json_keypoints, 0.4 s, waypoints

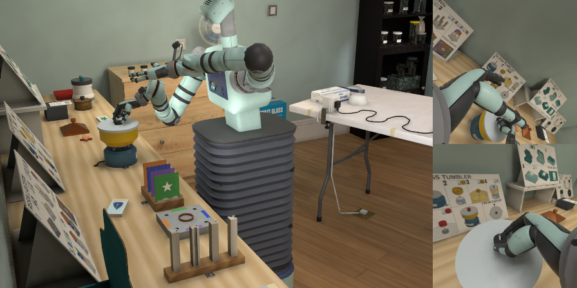R 494 -105 176, 54 40 -74, 62 -78 3, 10, tips 13 24 104, 12 56 105, 6 38 53. L 432 84 413, 28 -96 -5, -90 -28 33, 81, tips 13 10 103, 18 -89 104, 3 -89 105. Base. Camera 923 1859 783, -38 -86 -34, -91 41 -2
{"right": {"points": [428.6, -153.7, 264.3, 484.6, -93.4, 175.7, 503.3, -117.1, 176.5], "thumb": [13.2, 24.0, 104.4], "index": [12.4, 55.9, 105.2], "middle": [5.8, 37.7, 52.7]}, "left": {"points": [397.8, 199.2, 419.4, 386.4, 70.0, 429.9, 477.0, 98.4, 396.7], "thumb": [12.7, 10.3, 103.3], "index": [17.8, -89.0, 104.3], "middle": [3.4, -89.5, 105.3]}, "base": [0.0, 0.0, 0.000]}

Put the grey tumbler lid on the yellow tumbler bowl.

{"right": {"points": [428.8, -153.9, 263.0, 487.8, -97.6, 174.4, 500.2, -113.2, 175.0], "thumb": [15.6, 51.7, 92.5], "index": [17.3, 28.1, 92.5], "middle": [5.8, 37.7, 52.6]}, "left": {"points": [397.8, 199.2, 419.4, 386.4, 70.0, 429.8, 477.0, 98.5, 396.7]}, "base": [0.0, -0.2, 0.000]}
